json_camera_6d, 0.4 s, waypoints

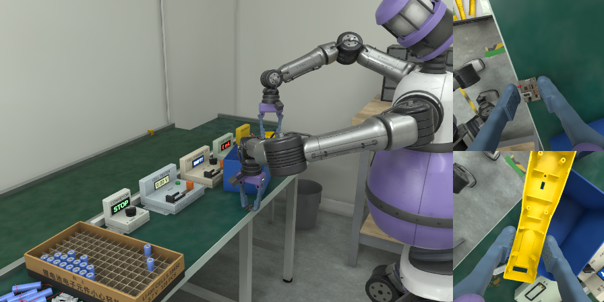R 165 -59 1519, 0 99 16, -100 0 0, 36. L 82 182 1369, 0 94 35, -85 -18 49, 26. Camera 664, -1 -94 -35
{"right": {"position": [0.165, -0.059, 1.519], "rotation": [-0.002, 0.156, -0.988, -1.000, -0.005, 0.002], "gripper": 0.036}, "left": {"position": [0.082, 0.182, 1.369], "rotation": [-0.526, 0.300, -0.795, -0.850, -0.183, 0.494], "gripper": 0.026}}

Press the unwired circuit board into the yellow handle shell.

{"right": {"position": [0.164, -0.059, 1.518], "rotation": [-0.003, 0.155, -0.988, -1.000, -0.007, 0.002], "gripper": 0.026}, "left": {"position": [0.085, 0.186, 1.367], "rotation": [-0.508, 0.304, -0.806, -0.861, -0.165, 0.481], "gripper": 0.026}}
